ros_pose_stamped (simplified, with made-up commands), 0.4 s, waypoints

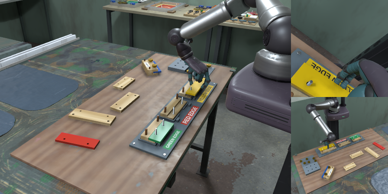R 411 -192 47, 0 -1 -100, -98 -18 1, 40, tips 15 18 124, 24 72 126, 6 73 125, -10 43 56, -22 42 51. Base. Camera -96 808 602, 55 -67 -50, -77 -64 1
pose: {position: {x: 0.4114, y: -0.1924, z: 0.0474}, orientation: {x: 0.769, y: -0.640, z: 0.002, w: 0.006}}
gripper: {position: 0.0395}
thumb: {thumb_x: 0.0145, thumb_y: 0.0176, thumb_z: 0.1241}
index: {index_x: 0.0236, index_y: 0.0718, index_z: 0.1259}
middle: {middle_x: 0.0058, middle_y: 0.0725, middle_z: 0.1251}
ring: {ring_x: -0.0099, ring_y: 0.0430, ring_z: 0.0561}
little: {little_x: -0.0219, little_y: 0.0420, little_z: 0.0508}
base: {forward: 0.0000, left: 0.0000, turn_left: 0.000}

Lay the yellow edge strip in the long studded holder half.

pose: {position: {x: 0.4109, y: -0.1922, z: 0.0467}, orientation: {x: 0.769, y: -0.640, z: 0.002, w: 0.006}}
thumb: {thumb_x: 0.0145, thumb_y: 0.0160, thumb_z: 0.1241}
index: {index_x: 0.0236, index_y: 0.0723, index_z: 0.1259}
middle: {middle_x: 0.0058, middle_y: 0.0730, middle_z: 0.1251}
ring: {ring_x: -0.0100, ring_y: 0.0432, ring_z: 0.0560}
little: {little_x: -0.0216, little_y: 0.0421, little_z: 0.0507}
